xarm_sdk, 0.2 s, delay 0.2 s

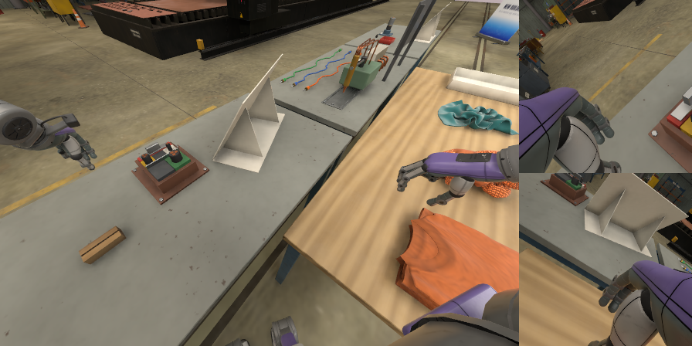R 241 -460 142, 0 0 -100, 91 42 0, 47, tips 15 16 124, 24 78 126, 6 78 125, -10 40 66. L 623 318 142, 1 0 -100, -96 -29 -1, 31, tips 15 -24 124, 24 -70 126, 7 -69 125, -10 -40 66. Base. Head -19 50. Camera 146 -25 491, 61 -21 -77, -33 -95 0
right.set_servo_cartesian([240.7, -459.9, 142.3, 180.0, 0.0, 114.9])
right.set_gripper_position(413)
right.move_thumb(15.2, 16.0, 124.4)
right.move_index(23.6, 77.6, 125.8)
right.move_middle(6.4, 77.7, 125.5)
right.move_ring(-10.0, 40.5, 66.2)
left.set_servo_cartesian([623.1, 317.8, 141.9, -179.6, 0.0, -73.3])
left.set_gripper_position(271)
left.move_thumb(14.7, -23.9, 124.3)
left.move_index(24.0, -69.6, 125.8)
left.move_middle(6.8, -69.4, 125.2)
left.move_ring(-9.9, -40.2, 65.8)
base.move(0.0, 0.0, 0.0)
head.move(-19.0, 50.0)

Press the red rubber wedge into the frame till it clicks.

right.set_servo_cartesian([241.0, -460.2, 142.3, 180.0, 0.0, 114.9])
right.move_thumb(14.9, 15.4, 124.4)
right.move_index(24.1, 78.4, 125.8)
right.move_middle(6.4, 77.5, 125.5)
right.move_ring(-10.0, 40.5, 65.9)
left.set_servo_cartesian([622.5, 319.1, 142.7, -179.9, 0.0, -73.3])
left.move_thumb(14.8, -23.9, 124.3)
left.move_ring(-10.5, -40.6, 66.1)
base.move(0.0, 0.1, 0.0)
head.move(-18.8, 49.8)
